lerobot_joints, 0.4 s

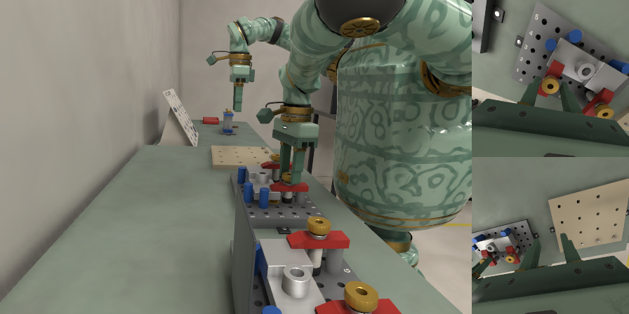R joints 134 45 -119 118 139 -93 92, 421 -200 188, 0 0 -100, 0 -100 0, 40. L joints 110 29 -111 132 113 -86 142, 326 95 71, 0 0 -100, 25 -97 0, 40. Torso joints 307. Base. Camera 514 703 269, -10 -96 -25, -99 9 6
{"right_j1.pos": 134.2, "right_j2.pos": 44.8, "right_j3.pos": -118.7, "right_j4.pos": 118.1, "right_j5.pos": 138.7, "right_j6.pos": -92.6, "right_j7.pos": 92.4, "right_grip.pos": 36, "left_j1.pos": 110.3, "left_j2.pos": 28.8, "left_j3.pos": -110.7, "left_j4.pos": 132.5, "left_j5.pos": 112.6, "left_j6.pos": -85.7, "left_j7.pos": 141.7, "left_grip.pos": 36, "t1.pos": 307.3, "forward.pos": 0.0, "left.pos": 0.0, "turn_left.pos": 0.0}

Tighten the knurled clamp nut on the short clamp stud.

{"right_j1.pos": 134.1, "right_j2.pos": 44.8, "right_j3.pos": -118.7, "right_j4.pos": 118.1, "right_j5.pos": 138.7, "right_j6.pos": -92.6, "right_j7.pos": 92.4, "right_grip.pos": 36, "left_j1.pos": 110.3, "left_j2.pos": 28.7, "left_j3.pos": -110.8, "left_j4.pos": 132.4, "left_j5.pos": 112.7, "left_j6.pos": -85.7, "left_j7.pos": 141.9, "left_grip.pos": 0, "t1.pos": 307.3, "forward.pos": 0.1, "left.pos": -0.2, "turn_left.pos": 0.0}
